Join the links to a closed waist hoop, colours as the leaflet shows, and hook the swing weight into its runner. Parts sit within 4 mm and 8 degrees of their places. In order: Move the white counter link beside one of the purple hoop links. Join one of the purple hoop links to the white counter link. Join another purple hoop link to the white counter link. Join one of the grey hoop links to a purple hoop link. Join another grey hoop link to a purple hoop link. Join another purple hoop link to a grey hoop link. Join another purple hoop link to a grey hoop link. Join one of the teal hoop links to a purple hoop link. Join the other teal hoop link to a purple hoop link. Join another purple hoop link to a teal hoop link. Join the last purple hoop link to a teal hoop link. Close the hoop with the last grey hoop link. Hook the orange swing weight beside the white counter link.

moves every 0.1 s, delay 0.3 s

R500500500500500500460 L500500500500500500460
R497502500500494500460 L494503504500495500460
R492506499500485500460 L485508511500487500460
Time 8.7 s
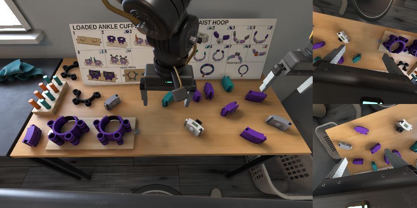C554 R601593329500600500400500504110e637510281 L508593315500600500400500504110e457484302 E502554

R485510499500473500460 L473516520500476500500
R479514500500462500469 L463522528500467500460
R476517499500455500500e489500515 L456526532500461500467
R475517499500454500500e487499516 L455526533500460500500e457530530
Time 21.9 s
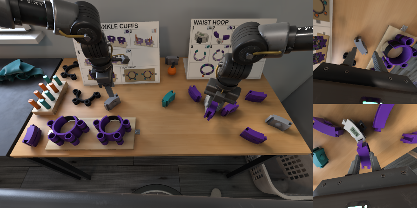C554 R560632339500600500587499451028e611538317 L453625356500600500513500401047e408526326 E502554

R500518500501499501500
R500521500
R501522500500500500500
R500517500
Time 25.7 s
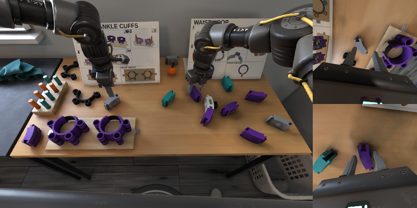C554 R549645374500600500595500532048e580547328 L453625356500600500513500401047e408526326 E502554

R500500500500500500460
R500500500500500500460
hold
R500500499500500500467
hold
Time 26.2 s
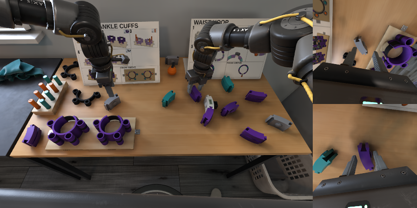C554 R549645374500600500595500532047e580547328 L453625356500600500513500401047e408526326 E502554

R500493500
R500480500
R501466500500504500500
R502454499500510500500e507468495
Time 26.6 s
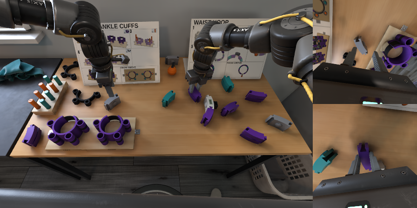C554 R549645374500600500595500532027e580547328 L453625356500600500513500401047e408526326 E502554

R503458498500521500500
R505474498500535500500
R507491498499544500500
R507498499499546500500
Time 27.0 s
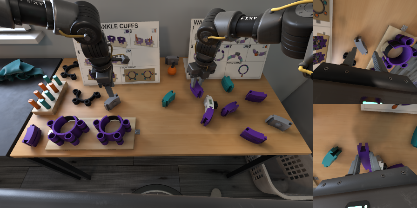C554 R549630374500600501597500522026e583536326 L453625356500600500513500401047e408526326 E502554

R507500499500547500500e506501499
R507500498500547500500e505499499
R506499497500547500500e506497498
R507500497500547500500e506501499
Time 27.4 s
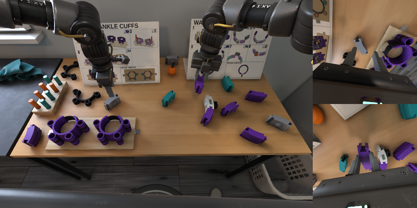C554 R551626373500600500595500470026e586538326 L453626356500600500513500401047e408526326 E502554

R507500498500547500500e505499499
R507500498500547500500e506501499
R507500498500547500500e507500498
R507500498500547500500e507501498
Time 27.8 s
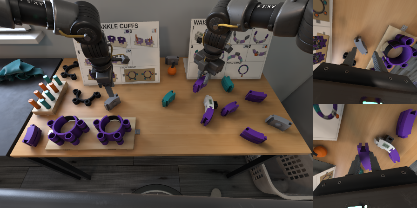C554 R554626372500600500556500417026e588537325 L453625356500600500513500401047e408526326 E502554

R507499498500547500500e506498498
R507499498500548500500e506498498
R506500498500546500500e507501498
R506501498500546500500e506500498
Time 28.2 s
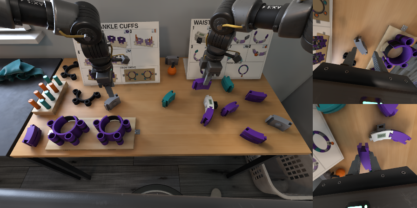C554 R557626372500600500492500400026e591537324 L453626356500600500513500401047e408526326 E502554

R506503498500541500500e505503499
R505506499500533500500e506507499
R503509499500522501500e505510500
R502510500500513501500
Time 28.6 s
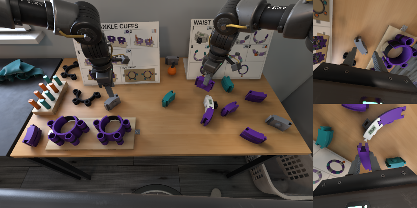C554 R560627371500600500432500426026e594537324 L453626356500600500513500401047e408526326 E502554

R501508500500507500500
R500506499
hold
R500501500
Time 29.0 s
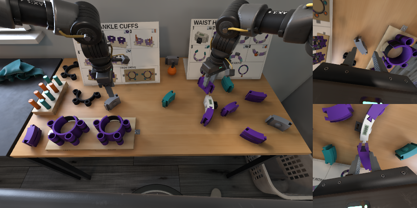C554 R561630370500600500410500456026e595541324 L453626356500600500513500401047e408527326 E502554

hold
hold
hold
R499501499500501500500
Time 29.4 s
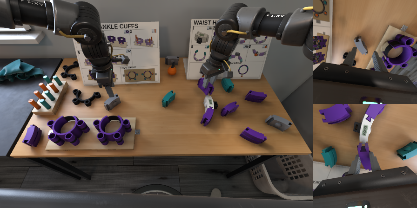C554 R561632370500600500410500457026e595542324 L453626356500600500513500401047e408527326 E502554

R499503499
R500507499500501500500
R500510499
R500515499
R500518499
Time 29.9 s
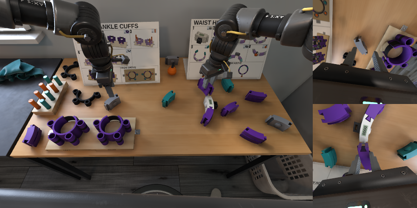C554 R561632370500600500409500458026e595543324 L453626356500600500513500401047e408527326 E502554

R500521499
R500521500
R500516500
R500510500
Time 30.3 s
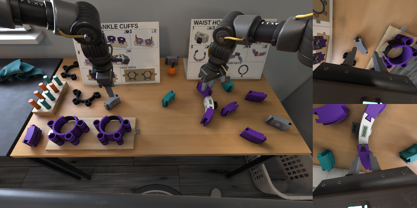C554 R561638370500600500409500458026e595546324 L453626356500600500513500401047e408527326 E502554

R500504500
hold
hold
R500501500500500500521
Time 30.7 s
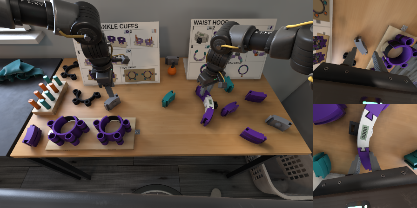C554 R561645370500600500409500458026e594551325 L453626356500600500513500401047e408526326 E502554

hold
hold
hold
hold
hold
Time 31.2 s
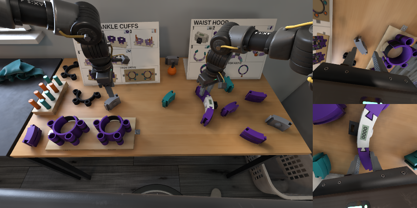C554 R561646370500600500409500458037e594552325 L453626356500600500513500401047e408527326 E502554

R503493498
R508483496500499500500
R520479490500497500500e524481491
R538484480500493500500e540482483
R551490473500491500500e551487476
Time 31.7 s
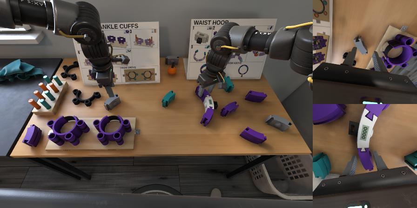C554 R562644369500600500409500458047e596550324 L453626356500600500513500401047e408526326 E502554

R556496470500490500500e551491472
R556499470499490500500
R556500470499489500500
R556500470500489500500
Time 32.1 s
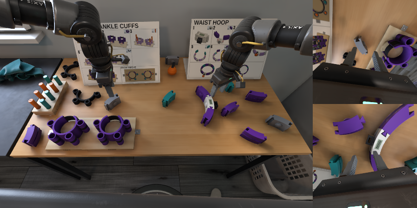C554 R578638361500600501414500449047e615544315 L453626356500600500513500401047e408527326 E502554

R556500470500490500500
R556500470500490500500
R557500470500490500500e533498461
R556500470500490500500e529497461
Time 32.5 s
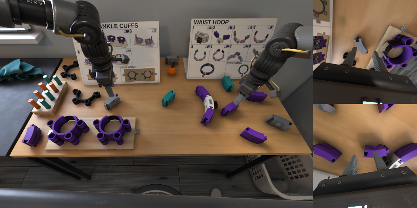C554 R599637350500600500422500438047e630542304 L453625356500600500513500401047e408526326 E502554

R554500471499490499500
R549500474500491499500
R538499480500493500500
R524500487500495500500
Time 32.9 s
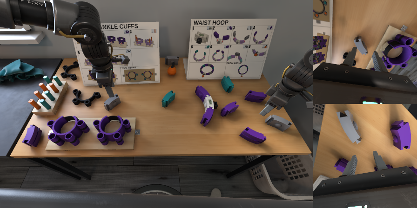C554 R622638338499600501431500427047e644542287 L453626356500600500513500401047e408527326 E502554

R510500495
hold
hold
hold
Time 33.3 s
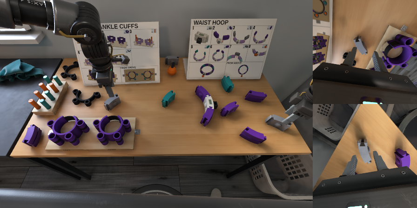C554 R638638329499600500440500420047e651543275 L453626356500600500513500401047e408527326 E502554

R500507500
R500515501
R499518501e499513504
R499516501
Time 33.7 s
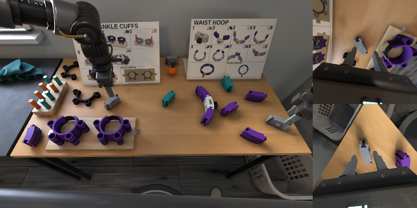C554 R639638329500600500440500420047e651543275 L453626356500600500513500401047e408526326 E502554

R500510500
hold
hold
hold
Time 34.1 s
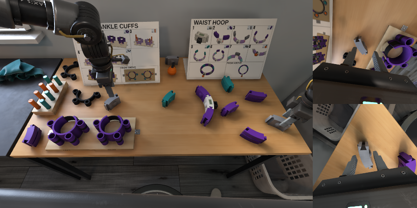C554 R638644329500600500440500420047e651547276 L453626356500600500513500401047e408526326 E502554

hold
R500500500500500500460
R500500500500500500460
R500500500500500500460
R500500500500500500460
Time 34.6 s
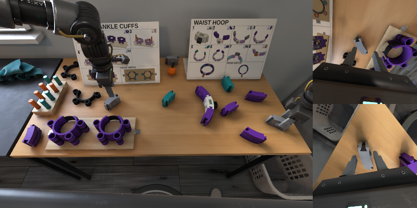C554 R638645329500600500440500420047e651548277 L453626356500600500513500401047e408526326 E502554

R500500500500500500469
hold
R500493500
R500480500
